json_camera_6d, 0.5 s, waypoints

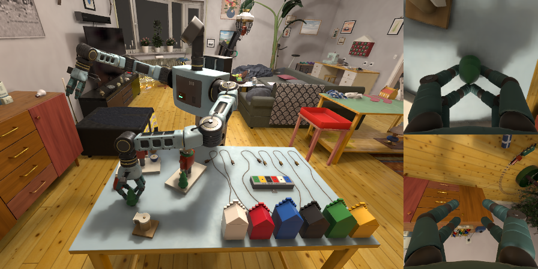R -655 -207 920, -43 88 20, 33 37 -87, 40, tips 18 -28 131, 19 28 131, -19 27 131, -19 -27 131. L -277 236 717, -4 94 34, -100 0 -10, 23, tips 18 18 130, 19 -21 131, -19 -5 125, -19 5 126. Base. Camera 607, 5 -87 -49
{"right": {"position": [-0.655, -0.207, 0.920], "rotation": [0.837, 0.308, 0.452, 0.334, 0.366, -0.869], "gripper": 0.040, "thumb": [0.018, -0.028, 0.131], "index": [0.019, 0.028, 0.131], "middle": [-0.019, 0.027, 0.131], "ring": [-0.019, -0.027, 0.131]}, "left": {"position": [-0.277, 0.236, 0.717], "rotation": [0.089, 0.337, -0.937, -0.995, -0.004, -0.096], "gripper": 0.023, "thumb": [0.018, 0.018, 0.130], "index": [0.019, -0.021, 0.131], "middle": [-0.019, -0.005, 0.125], "ring": [-0.019, 0.005, 0.126]}, "base": [0.000, 0.000, 0.000]}

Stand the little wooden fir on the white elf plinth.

{"right": {"position": [-0.655, -0.207, 0.920], "rotation": [0.837, 0.308, 0.452, 0.334, 0.367, -0.868], "gripper": 0.039, "thumb": [0.018, -0.028, 0.131], "index": [0.019, 0.028, 0.131], "middle": [-0.019, 0.028, 0.131], "ring": [-0.019, -0.027, 0.131]}, "left": {"position": [-0.276, 0.226, 0.711], "rotation": [0.089, 0.337, -0.937, -0.995, -0.004, -0.096], "gripper": 0.008, "thumb": [0.018, 0.005, 0.125], "index": [0.019, 0.001, 0.122], "middle": [-0.019, 0.000, 0.123], "ring": [-0.019, 0.001, 0.123]}, "base": [0.000, 0.000, 0.000]}
